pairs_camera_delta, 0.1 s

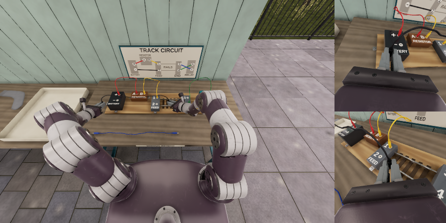R 18 -68 880, -65 -27 71, 70 -58 42, 11. L -462 -51 826, 14 -47 87, 99 13 -8, 11. Base. Camera 779, 0 -59 -81

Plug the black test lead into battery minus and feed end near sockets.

R: position x=-11 y=-2 z=+2 grip=-11 | L: position x=+8 y=-7 z=+7 grip=-11 | base forward=+0 left=+0 turn_left=+0.0
